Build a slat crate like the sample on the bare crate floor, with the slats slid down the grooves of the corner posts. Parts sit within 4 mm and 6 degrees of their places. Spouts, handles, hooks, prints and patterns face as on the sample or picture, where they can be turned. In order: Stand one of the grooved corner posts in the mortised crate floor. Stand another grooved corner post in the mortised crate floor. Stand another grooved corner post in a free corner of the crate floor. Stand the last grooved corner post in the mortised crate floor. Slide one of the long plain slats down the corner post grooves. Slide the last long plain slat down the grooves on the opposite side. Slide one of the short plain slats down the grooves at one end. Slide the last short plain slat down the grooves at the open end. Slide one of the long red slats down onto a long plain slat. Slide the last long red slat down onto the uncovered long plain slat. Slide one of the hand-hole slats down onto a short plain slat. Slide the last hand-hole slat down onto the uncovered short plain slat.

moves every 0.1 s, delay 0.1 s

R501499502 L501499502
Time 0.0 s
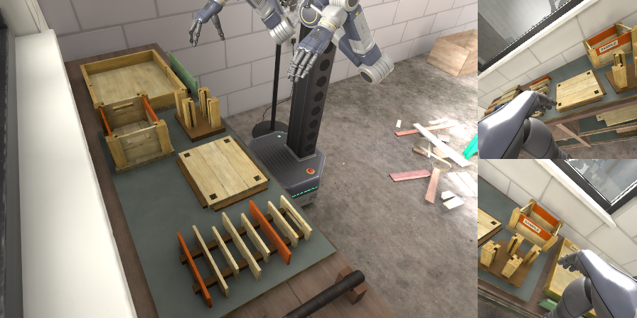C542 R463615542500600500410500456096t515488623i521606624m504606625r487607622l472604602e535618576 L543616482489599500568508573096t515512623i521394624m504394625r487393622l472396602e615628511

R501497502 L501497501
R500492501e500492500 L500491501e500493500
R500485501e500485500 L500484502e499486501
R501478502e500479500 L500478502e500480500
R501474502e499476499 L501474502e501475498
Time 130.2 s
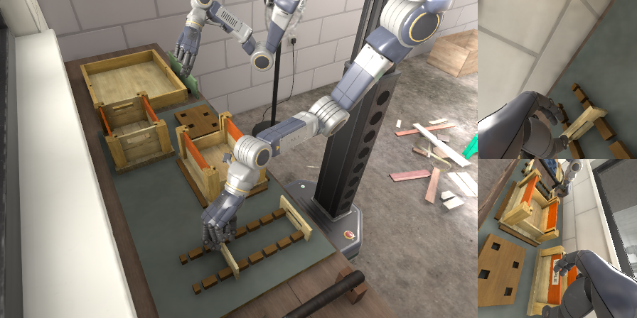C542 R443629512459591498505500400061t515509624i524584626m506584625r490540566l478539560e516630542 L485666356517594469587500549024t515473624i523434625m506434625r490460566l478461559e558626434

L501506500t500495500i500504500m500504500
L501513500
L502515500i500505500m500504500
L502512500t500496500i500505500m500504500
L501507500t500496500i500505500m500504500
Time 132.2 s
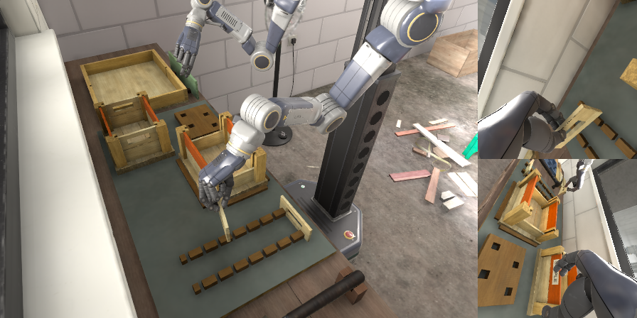C542 R443629512459591498505500400061t515509624i524584626m506584625r490540566l478539560e516630542 L483639369507593465598501522003t515463624i524445626m506445625r490460559l479460553e556626436

L496476533501518500500
L495482537501518500500
L495489541500518501500r499499499l500499499
L495496545500518501500
L494499547500518500500
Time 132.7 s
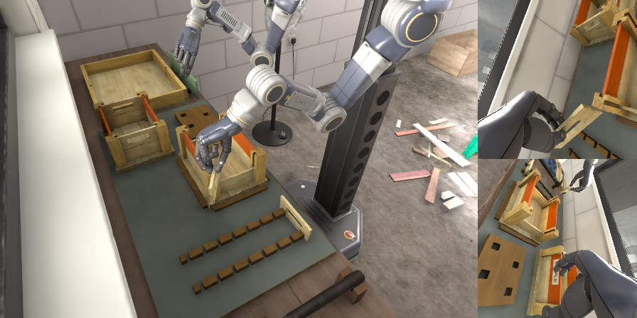C542 R443629512459591498505500400061t515509624i524584626m506584625r490540566l478539560e516630542 L479631391494593465599502487003t515463624i524445626m506445625r490459557l478459552e558627438

L494501548501518500500r500498499e505502510
L493501548501518501500
L493501548500518500500
L494500548500518500500
L494500547501518501500
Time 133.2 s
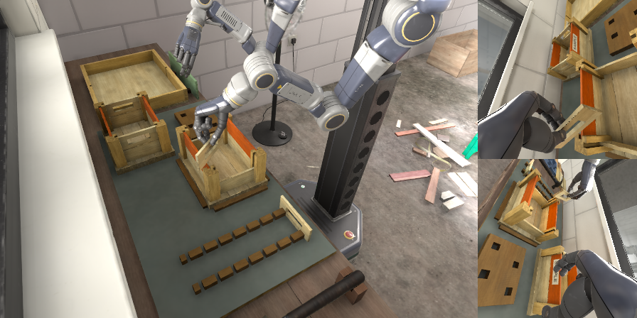C542 R443629512459591498505500400061t515509624i524584626m506584625r490540566l478539560e516630541 L473631418482593469589502454003t515463624i524445626m506445625r490457556l478459551e561628443

L494500547501518501500
L493500547500518500500
L493500547500519500500
L493500547500519501500e493496509
L494500546501518501500e493495510
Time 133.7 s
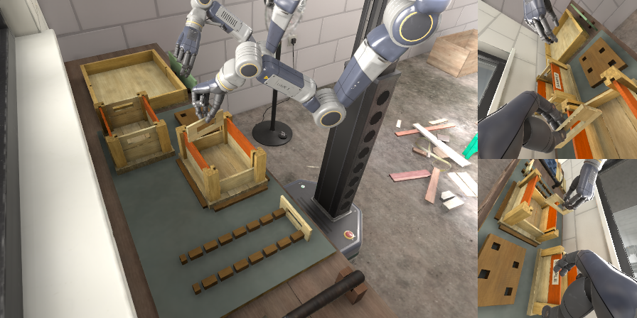C542 R443629512459591498505500400061t515509624i524584626m506584625r490540566l478539560e516630542 L468632445472593477567502425003t515463624i524445626m506445625r490457556l478459551e559627446

L494500544501516501500
L495503534500513501500
L498506522500509500500
L500504510
L501500502
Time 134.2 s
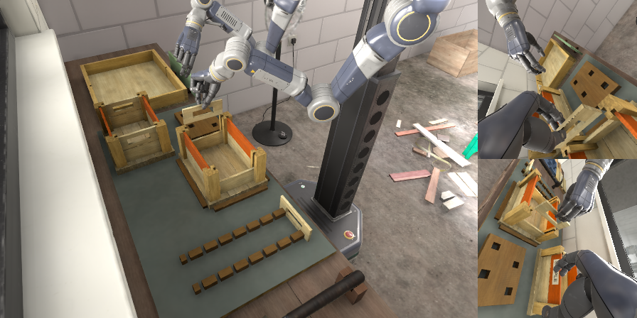C542 R443629512459591498505500400061t515509624i524584626m506584625r490540566l478539560e516630541 L465634461468593484550502413003t515463624i524445626m506445625r490457556l478459551e556625449

hold
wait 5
L502499499
Lt501485495i498509496
hold
hold
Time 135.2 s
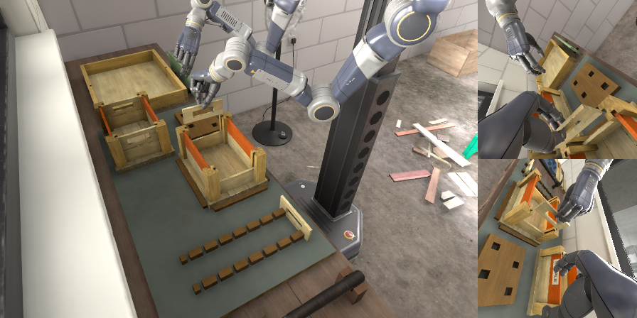C542 R443629512459591498505500400061t515509624i524584626m506584625r490540566l478539560e516630541 L465634461467593484550503413003t514463624i523446626m506445625r490457556l478459551e556625448

L502503500500500502500
L504505500501499503500
L504505500
L502505500
L501505500
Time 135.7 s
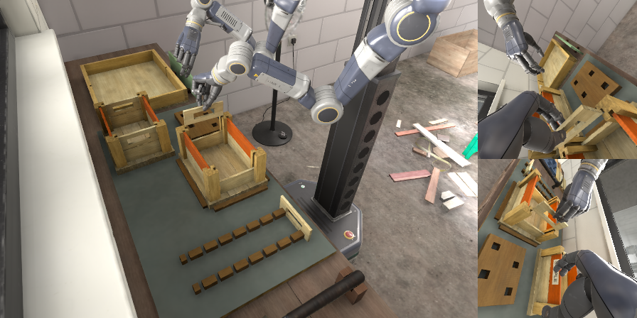C542 R443629512459591498505500400061t515509624i524584626m506584625r490540566l478539560e516630541 L465636461465592485551505414003t514463624i523446625m506445625r490457556l478459551e559627448

L501504500
L502503500
L503502500
L503502500
L501503500500500499500
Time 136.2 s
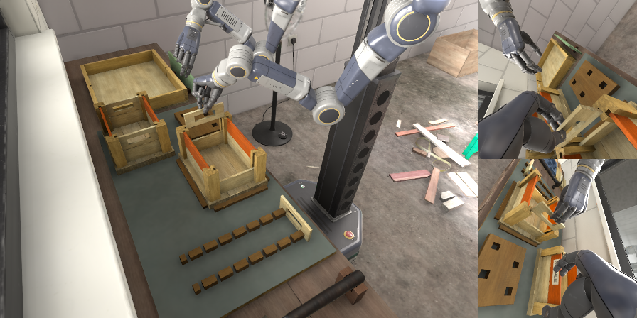C542 R443629512459591498505500400061t515509624i524584626m506584625r490540566l478539560e516630541 L466638461465592485551505414003t514463624i523446625m506445625r490457556l478459551e561627448

L500503499501500498500
L500502498501500498500
L501501499501500499500
hold
hold
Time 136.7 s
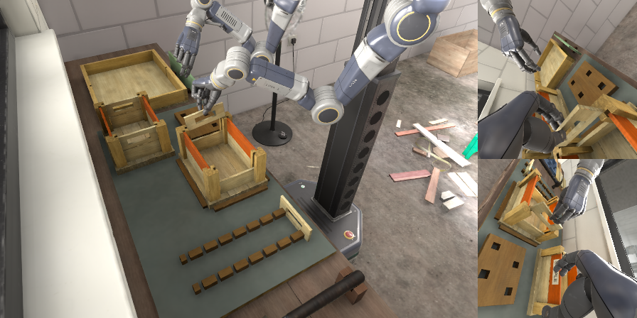C542 R443629512459591498505500400061t515509624i524584626m506584625r490540566l478539560e516630541 L465639461468594486551505414003t514463624i523446625m506445626r490457556l478459551e559627448

L502499500500498501500
L501498500501496503500
L498498498
L496499497500499502500
L497500498499499502500
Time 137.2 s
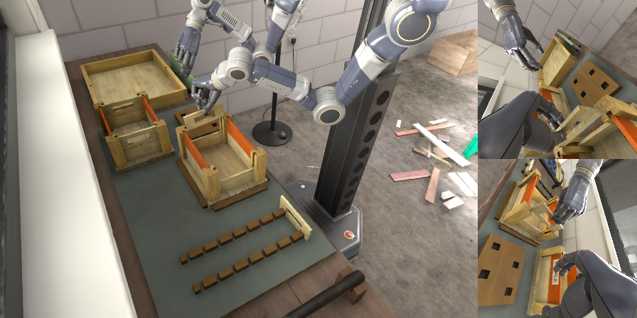C542 R443629512459591498505500400061t515509624i524584626m506584625r490540566l478539560e516630541 L464639461466593485554507416003t514463624i523446625m506444626r490457556l478459551e560627448

L501501499498499503500
L503502501498500503500
L503503501499500503500
L503502500499500502500t503485495m500508495
hold
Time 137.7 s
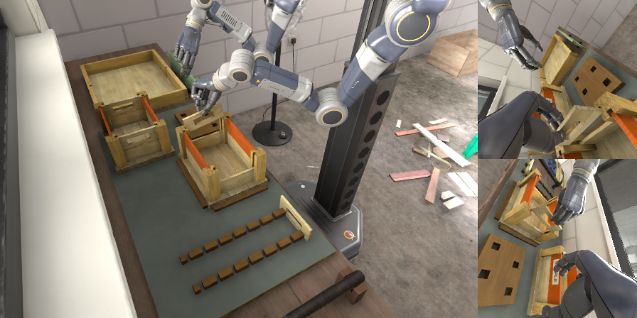C542 R443629512459591498505500400061t515509624i524584626m506584625r490540566l478539560e516630541 L464640461462591483554507416003t514463624i523446625m506445625r490457556l478459551e563629448

hold
Lm500506497
L502499500500500501500
L504497501500499504500
L505496501500497507500
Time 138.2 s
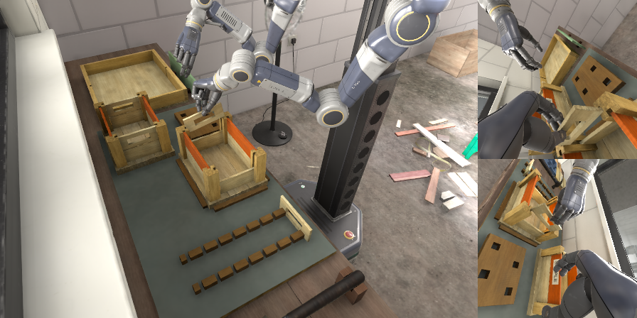C542 R443629512459591498505500400061t515509624i524584626m506584625r490540566l478539560e516630541 L464640461460590482554508416003t514463624i523446625m506446624r490457556l478459551e565629447

L502497499500498506500
L498499498500499503500
L498501498499500502500
L501501499498500503500
L503502500498500503500
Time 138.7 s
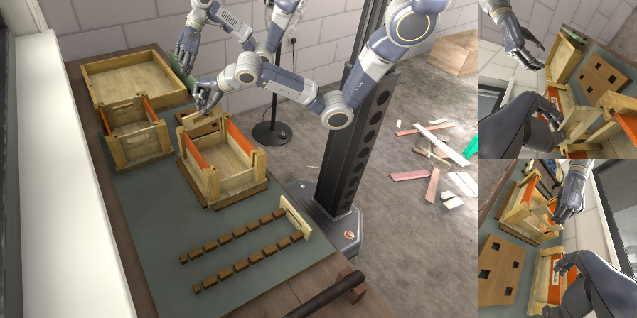C542 R443629512459591498505500400061t515509624i524584626m506584625r490540566l478539560e516630541 L464639461454586480555511417003t514463624i523446625m506446624r490457556l478459551e568631447

L504502501499500503500
hold
L502500500
hold
hold
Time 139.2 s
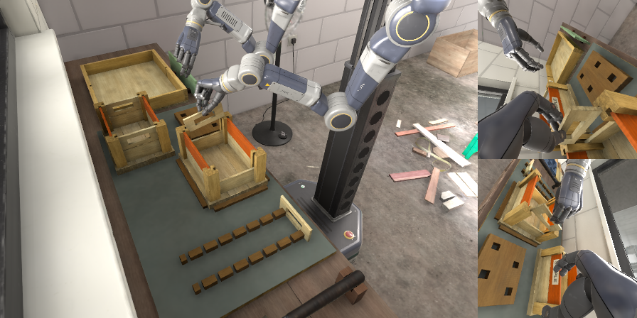C542 R443629512459591498505500400061t515509624i524584626m506584625r490540566l478539560e516630541 L464640461451585479555511417002t514463624i523446625m506446624r490457556l478459551e570631447

L503497501500498504500
L505495501500497507500
L502497499500498506500t503486496i499506498m500504499
L498499497t503488496i499505498m500503499
L499501498499500502500
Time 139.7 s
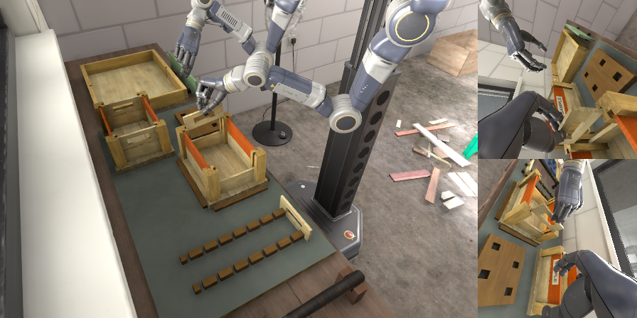C542 R444628512459591498505500400061t515509624i524584626m506584625r490540566l478539560e516630541 L464639461446581478557515419002t515463625i524446625m507445625r490457556l478459551e573633446

L501502500498500503500t502489496i498506498
L503502501498500503500
L504502501498500503500
hold
hold
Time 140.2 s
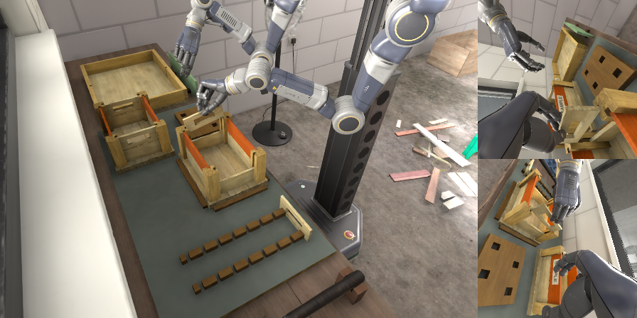C542 R443629512459591498505500400061t515509624i524584626m506584625r490540566l478539560e516630541 L465640461442578475556515418002t514463624i523446626m507445625r490457556l478459551e576633445

hold
L503497500500499504500
L506495501500498508500
L503497499499498507500
L499499497
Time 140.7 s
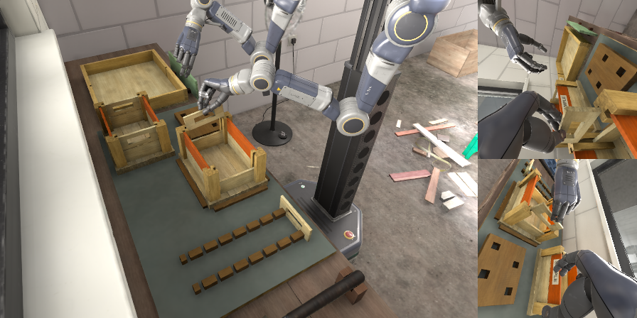C542 R443629512459591498505500400061t515509624i524584626m506584625r490540566l478539560e516630541 L465639461437573473556519420002t514463624i523446626m507445625r490457556l478459551e580634444

L499501499499500502500
L501502500498500503500
L503503501498500503500
L503502500499500503500
L503501500
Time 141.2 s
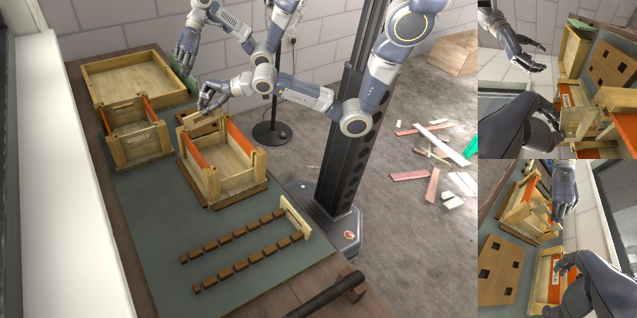C542 R443629512459591498505500400061t515509624i524584626m506584625r490540566l478539560e516630542 L465640461434569471555519419002t514462624i523446626m507445625r490457556l478459551e582635443

Lt504490497m499504498
hold
hold
L503498500500498504500
L505496501500497507500
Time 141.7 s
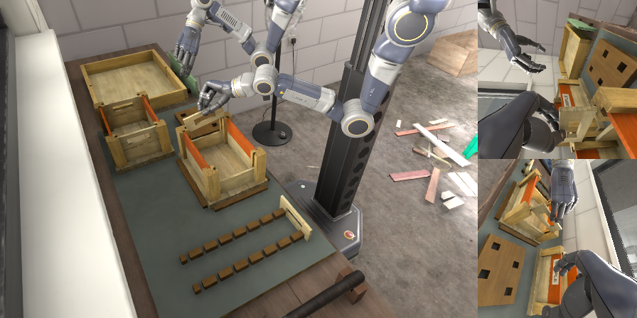C542 R443629512459591498505500400061t515509624i524584626m506584625r490540566l478539560e516630541 L465640461432567470556521420002t515463624i523446626m506445625r490457556l478459551e584635443

L502497500500498505500
L498499498500499503500t503488496
L498501498499500503500i499507497m500504498
L501502499498500503500
L503502500498500503500
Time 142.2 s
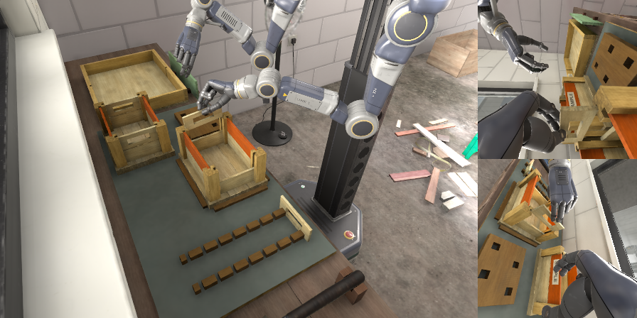C542 R443629512459591498505500400061t515509624i524584626m506584625r490540566l478539560e516630542 L465639461428562468556523420002t515463624i524446625m506446625r490457556l478459551e587636442

L503502501t503487496
L502501500499500501500
L502500500i498508498
Lm499505498
Li498508497
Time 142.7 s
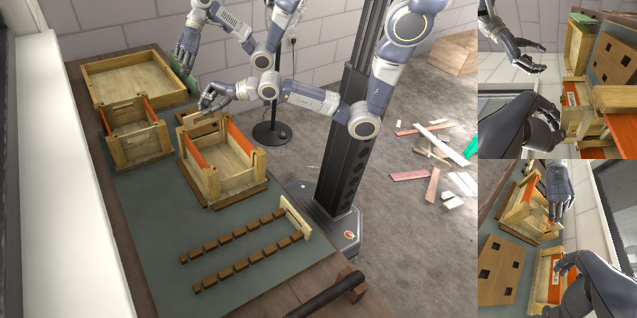C542 R443629512459591498505500400061t515509624i524584626m506584625r490540566l478539560e516630542 L465640461427560467555523420002t515462624i524446626m506445625r490457556l478459551e588636442

L501500499t503486495i498509496
L502507499500500501500m500505497
L503516499500501502500t503485495
L503523498499502502500
L503525499499502502500
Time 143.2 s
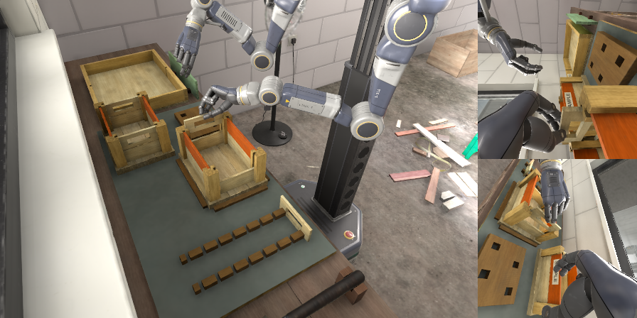C542 R443629512459591498505500400061t515509624i524584626m506584625r490540566l478539560e516630542 L466647461425558468553524419002t515462624i524446626m506445625r490457556l478459551e590636440

L503522499
L502514499
L502507499
hold
hold
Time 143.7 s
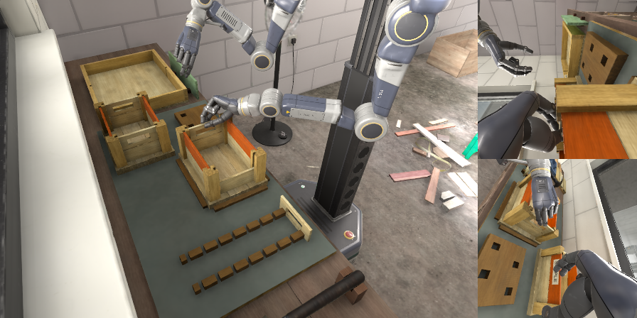C542 R443628513459591498505500400061t515509624i524584626m506584625r490540566l478539560e516630542 L466653461424557469552525418002t515462624i524446626m506445625r490457556l478459551e592636439

hold
L502502500t502493498i499505498m500503499
L502501500t501500500i500500501m500500501
Lt500502500i500498500m500498500
Lt500503500i500497500m500497500
L501500500t500504500i500496500m500495500
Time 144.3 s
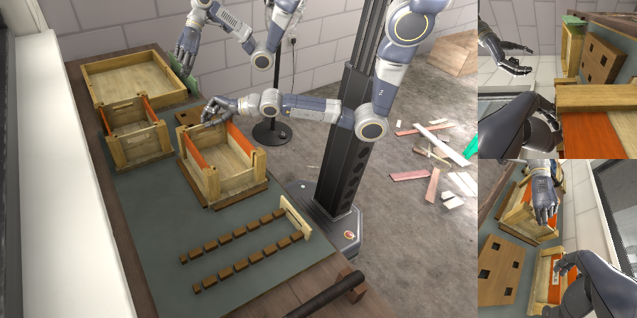C542 R443629512459591498505500400061t515509624i524584626m506584625r490540566l478539560e516630541 L466653461424557469552524418005t514464624i524443626m506444625r490457556l478459551e592636440

L502496500t500507500i500491499m500491500r500501502l500501502
L505487501t500508500i499491499m500490500r500503503l500501504
L510478503m500494500r500501505l500501503
L516466505r500501503l501502503
L521459505500499500500t501501500r500499505l501502503
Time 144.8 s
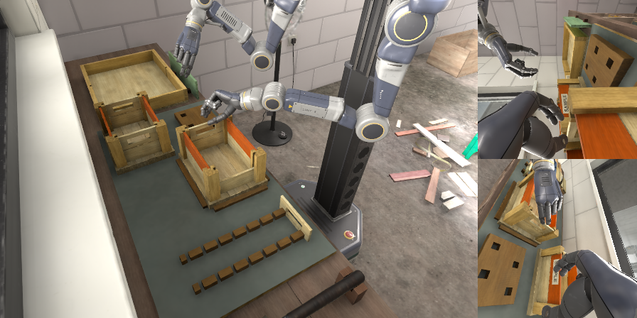C542 R443629512459591498505500400061t515509624i524584626m506584625r490540566l478539560e516630542 L470644462425558469552524418024t514472624i524434625m507433625r490459560l478460555e594636439

L525466495502494498500r500501505l501501503
L526478482505488496500r500501505
L524490474506485496500l500500502
L523499470506484496500
L522503469506483495500
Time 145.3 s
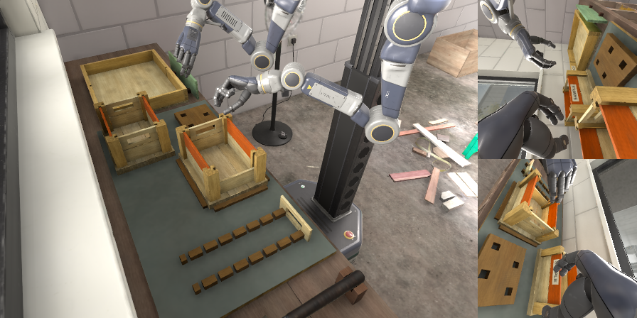C542 R443629512459591498505500400061t515509624i524584626m506584625r490540566l478539560e516630542 L483634453436565459570527433024t515473624i524433625m507434625r490460566l479461559e602636435

L522503469506483495500
L522502469507483495500
L521502469507483495500
L521503469506483495500
L521503469506483495500e507498495
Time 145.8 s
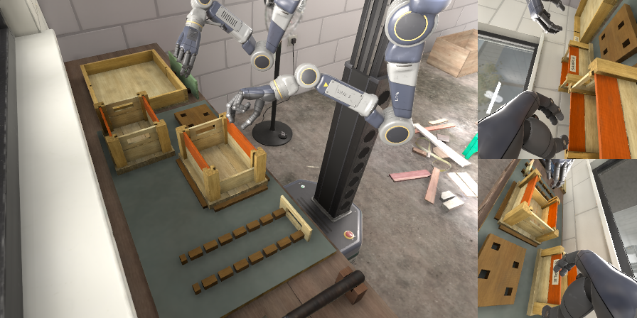C542 R443629512459591498505500400061t515509624i524584626m506584625r490540566l478539560e516630542 L496636435458576451589526463024t515473624i524433625m507434625r490460566l478461559e609634433

L521502469506483495500
L522503469506484495500
L522503468506483495500
L521503468506483495500
L521503468506483495500
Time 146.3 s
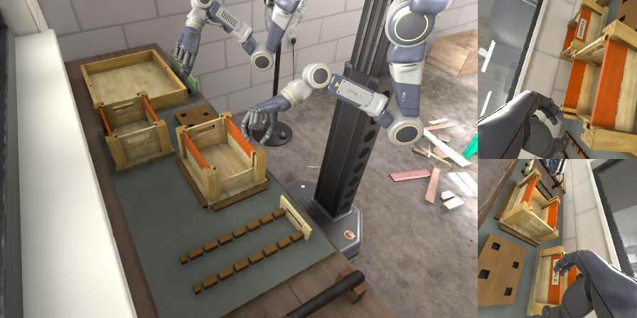C542 R443629512459591498505500400061t515509624i524584626m506584625r490540566l478539560e516630541 L509638418481585451598520497024t515473624i524433625m507434625r490460566l478461559e613634433

L521503468506483495500
L521503468506484495500
L521504468507484495500
L522510467506484495500
L522517467505485495500
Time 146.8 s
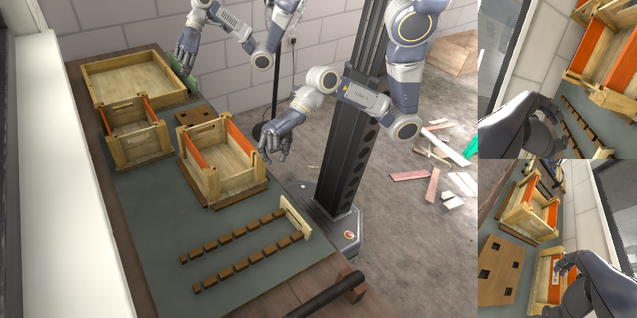C542 R443629512459591498505500400061t515509624i524584626m506584625r490540566l478539560e516630542 L522642400504591460595509530024t515473624i524433625m507434625r490460566l478461559e612634436

L521525469505487496500
L519532473504489497500
L516536477502492498500
L514537481502495498500
L511531485501497499500
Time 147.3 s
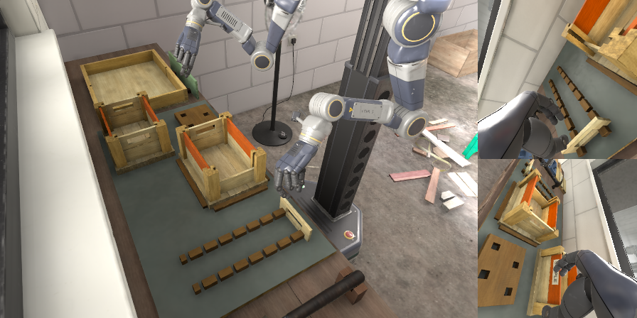C542 R443628512459591498505500400061t515509624i524584626m506584625r490540566l478539560e516630542 L532659386516593468588501547024t515473624i524433625m507434625r490460566l478461559e618632438

L508522490501498500500
L505512495500498500500
hold
L501499500500500500500
L500499500
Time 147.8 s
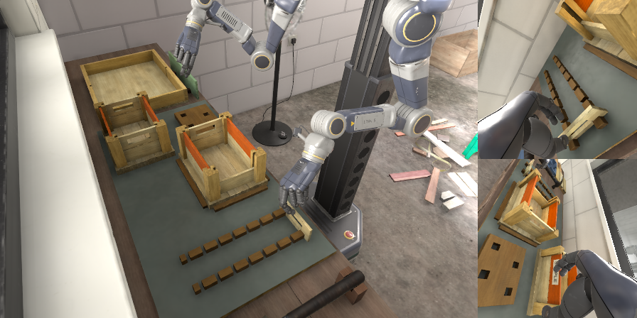C542 R443629512459591498505500400061t515509624i524584626m506584625r490540566l478539560e516630541 L534666383518594469587500550024t515473624i524433625m507434625r490460566l478461559e619632439

hold
L501501500t500496500i500503500m500504500
L501506500t500495500i500504500m500505500e503499496
L501512501t500495500
L501513501t500496500i500504500m500505500
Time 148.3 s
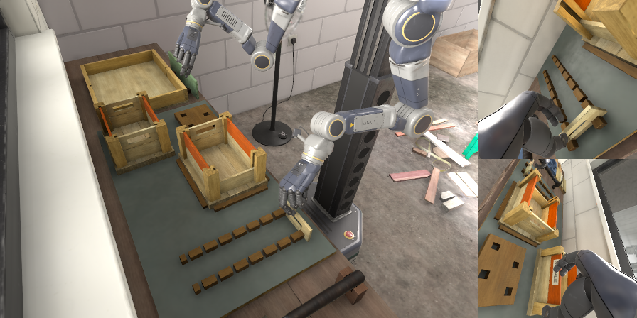C542 R443629512459591498505500400061t515509624i524584626m506584625r490540566l478539560e516630542 L534669383518594469587500550016t515468624i524437625m507438625r490460566l478461559e620631438

L501512500t500496500i500504500m500505500
L501507500t500496500i500504500m500505500
L501503500t500496500i500504500m500505500
Lt500496500i500504500m500505500
Lt500501500i500504500m499500500
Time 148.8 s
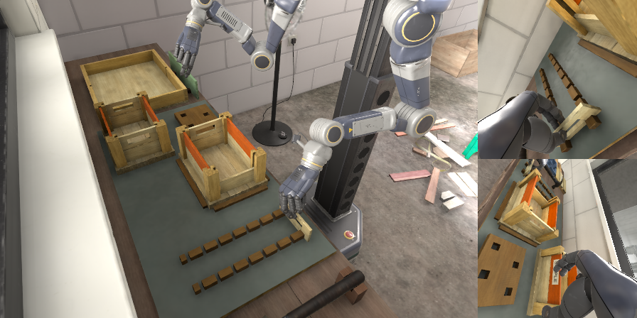C542 R443629512459591498505500400061t515509624i524584626m506584625r490540566l478539560e516630542 L534672383517594469587500550006t515464625i524442625m507444626r490460566l478461559e621631438

Li500505500
L501498500t500500499i500505500m500499499
L501490500t500494498i500501499m500503499
L501479500t501488496i499502498m500505498r500500498l501499499
L501467500t501483495i498504497m500507497r500500497l501499497
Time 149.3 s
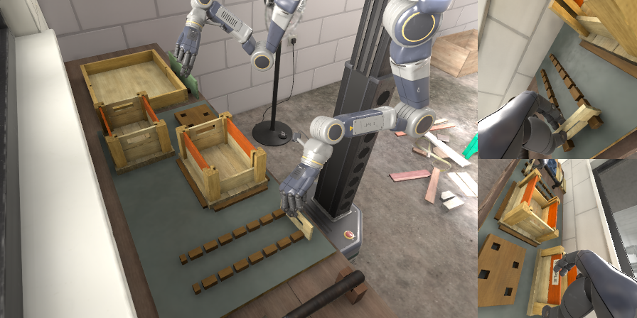C542 R443629512459591498505500400061t515509624i524584626m506584625r490540566l478539560e516630541 L534668383517594469587500550005t515464624i524445625m506445625r490460566l479461559e620631438

L500459501500501500500i498506497m500507497
L496458505500506500500i498507498r500500497
L491461509500512500500t501487496r500500497l500500498
L487465511500516500500l500500498
L485469512500517501500i499508497m499508496r500500497l500499498
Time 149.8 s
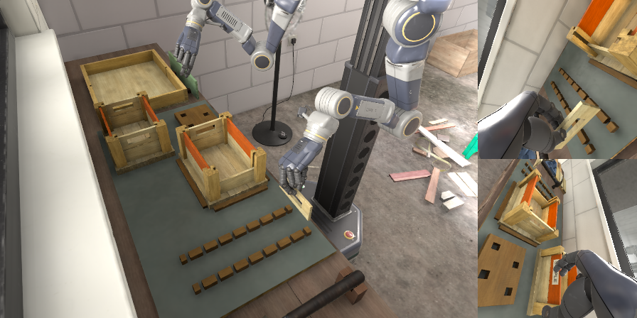C542 R443629512459591498505500400061t515509624i524584626m506584625r490540566l478539560e516630542 L530646387512594467594500535003t515463624i523444625m507445625r490460561l479460555e610634439

L485471512500518501500
L486472512500518500500r500499497l500499498
L486477513499518500500
L486483513500518501500
L486490512500518501500i499507497r500499498l500499498
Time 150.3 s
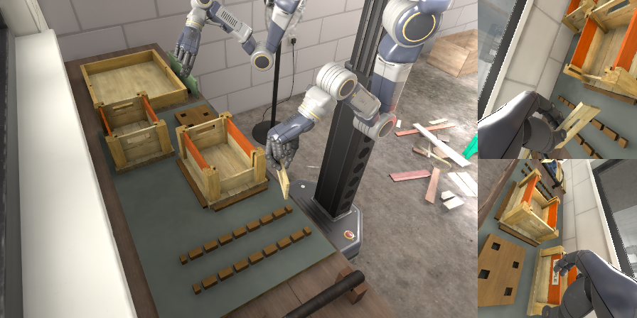C542 R443629512459591498505500400061t515509624i524584626m506584625r490540566l478539560e516630541 L520633393499594465600501501003t515463624i523445625m507445625r490459558l479459552e593636441

L486496511500518501500
L486499512500518500500
L486500512500518500500i498506498r499499499
L485500512500518501500
L485500512500518501500
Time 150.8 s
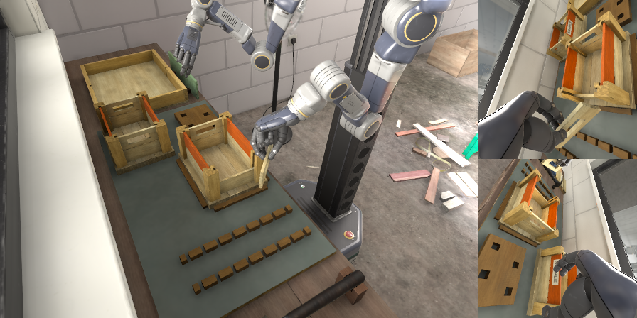C542 R443629512459591498505500400061t515509624i524584626m506584625r490540566l478539560e516630541 L511632400486593467594502466003t515463624i523444625m507445625r490458556l478458551e584635441

L486500512500518501500e480497501
L486500512500518501500e479496501
L486500512500518501500e480495499
L486500511500518501500e481494497
L486500511501518500500
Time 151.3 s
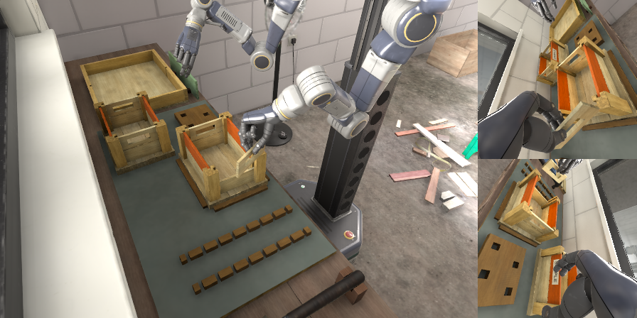C542 R443628512459591498505500400061t515509624i524584626m506584625r490540566l478539560e516630542 L502632407474593474576503436003t515463624i523444625m507445625r490458556l478458551e573633440

L485500511500518500500
L485500511500518501500
L487500511500517501500
L490502509500513501500
L494504506500509500500
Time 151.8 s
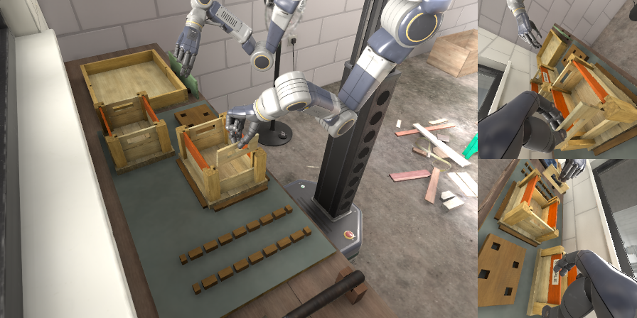C542 R443629512459591498505500400061t515509624i524584626m506584625r490540566l478539560e516630542 L493633413467593484552504415003t515463624i523444625m507445625r490458556l478458551e564630438

L498502503500505500500
L500500500
hold
hold
L501501500498502499500
L501502500496504498500
